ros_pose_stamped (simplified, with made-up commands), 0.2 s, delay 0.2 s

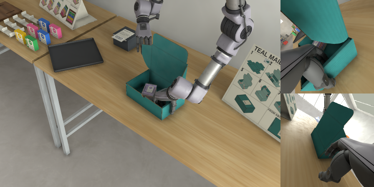R -4 -257 937, 11 23 -97, 43 87 26, 52, tips 15 13 124, 24 80 125, 5 80 125, -14 81 121, -35 81 109. L 91 72 847, 0 5 -100, -3 100 5, 52, tips 15 -13 124, 23 -80 126, 5 -80 125, -14 -81 122, -35 -81 109. Base. Camera 757 937 1915, -38 -64 -67, -86 51 0
right_pose: {position: {x: -0.0041, y: -0.2571, z: 0.9366}, orientation: {x: 0.225, y: 0.966, z: 0.126, w: 0.029}}
right_gripper: {position: 0.0521}
right_thumb: {thumb_x: 0.0151, thumb_y: 0.0132, thumb_z: 0.1244}
right_index: {index_x: 0.0235, index_y: 0.0802, index_z: 0.1252}
right_middle: {middle_x: 0.0050, middle_y: 0.0803, middle_z: 0.1252}
right_ring: {ring_x: -0.0138, ring_y: 0.0808, ring_z: 0.1213}
right_little: {little_x: -0.0352, little_y: 0.0812, little_z: 0.1094}
left_pose: {position: {x: 0.0914, y: 0.0720, z: 0.8475}, orientation: {x: 0.014, y: -1.000, z: -0.026, w: 0.001}}
left_gripper: {position: 0.0519}
left_thumb: {thumb_x: 0.0153, thumb_y: -0.0131, thumb_z: 0.1242}
left_index: {index_x: 0.0235, index_y: -0.0801, index_z: 0.1256}
left_middle: {middle_x: 0.0050, middle_y: -0.0800, middle_z: 0.1251}
left_ring: {ring_x: -0.0138, ring_y: -0.0809, ring_z: 0.1215}
left_little: {little_x: -0.0351, little_y: -0.0805, little_z: 0.1093}
base: {forward: 0.0000, left: 0.0000, turn_left: 0.000}

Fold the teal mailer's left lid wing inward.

right_pose: {position: {x: -0.0040, y: -0.2571, z: 0.9366}, orientation: {x: 0.225, y: 0.966, z: 0.126, w: 0.029}}
right_gripper: {position: 0.0523}
right_thumb: {thumb_x: 0.0144, thumb_y: 0.0128, thumb_z: 0.1244}
right_index: {index_x: 0.0235, index_y: 0.0806, index_z: 0.1252}
right_middle: {middle_x: 0.0050, middle_y: 0.0805, middle_z: 0.1251}
right_ring: {ring_x: -0.0142, ring_y: 0.0806, ring_z: 0.1213}
right_little: {little_x: -0.0353, little_y: 0.0815, little_z: 0.1094}
left_pose: {position: {x: 0.0919, y: 0.0721, z: 0.8323}, orientation: {x: 0.014, y: -1.000, z: -0.027, w: 0.001}}
left_thumb: {thumb_x: 0.0154, thumb_y: -0.0132, thumb_z: 0.1242}
left_index: {index_x: 0.0237, index_y: -0.0808, index_z: 0.1253}
left_middle: {middle_x: 0.0050, middle_y: -0.0799, middle_z: 0.1251}
left_ring: {ring_x: -0.0137, ring_y: -0.0811, ring_z: 0.1215}
left_little: {little_x: -0.0349, little_y: -0.0800, little_z: 0.1092}
base: {forward: 0.0001, left: 0.0000, turn_left: 0.000}
